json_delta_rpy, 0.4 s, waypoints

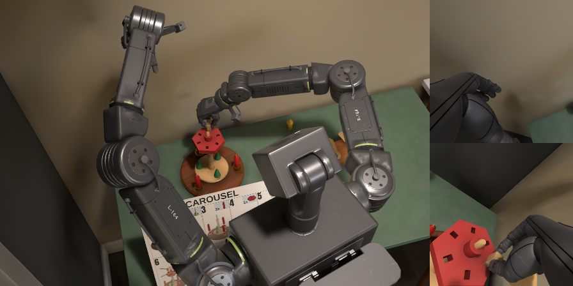R 578 -39 228, 6 -1 -100, 54 84 3, 1, tips 12 29 104, 14 47 106, 5 38 53, -8 36 47, -18 35 43. L 581 101 587, 0 0 -100, -100 0 0, 81, tips 13 10 103, 18 -89 104, 3 -90 105, -11 -90 102, -24 -88 86. Base. Camera -310 340 1439, 54 -24 -80, -48 -87 -6

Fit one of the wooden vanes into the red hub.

{"right": {"position": {"x": 1.8, "y": -1.0, "z": -12.0}, "rotation": {"roll": 1.5, "pitch": -0.9, "yaw": 0.0}, "grip": 0.00, "thumb": {"thumb_x": 5.1, "thumb_y": 33.4, "thumb_z": -17.1}, "index": {"index_x": 7.0, "index_y": -31.5, "index_z": -20.0}, "ring": {"ring_x": -0.1, "ring_y": -1.4, "ring_z": 1.2}, "little": {"little_x": 0.4, "little_y": -0.8, "little_z": 0.7}}, "left": {"position": {"x": 0.2, "y": -0.3, "z": -0.1}}, "base": {"forward": -0.4, "left": 0.4, "turn_left": 0.0}}
